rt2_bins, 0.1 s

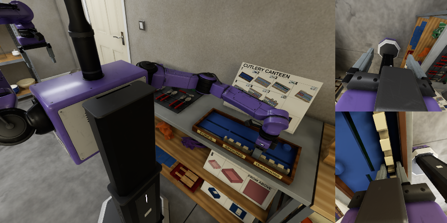R -463 -427 892, 0 -1 -100, -1 100 -1, 30. L 522 39 1182, 0 0 -100, 0 -100 0, 94. Base. Camera -465 210 1486, 52 -60 -60, -74 -67 3

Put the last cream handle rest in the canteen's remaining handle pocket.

0 128 128 130 128 128 128 174 128 128 128 128 128 128 0 128 128 128
